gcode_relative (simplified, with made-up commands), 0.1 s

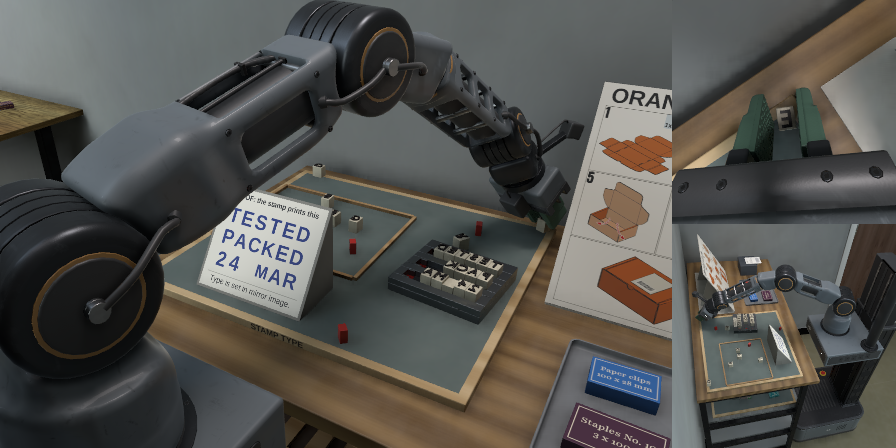R 741 -209 43, 55 -34 -77, -42 -90 10, 24. Base. Camera -141 -353 469, 75 45 -47, 52 -86 0

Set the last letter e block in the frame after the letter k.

G91 G1 X0.7 Y-1.3 Z-0.1 A0.0 B0.0 C0.0 S9.1
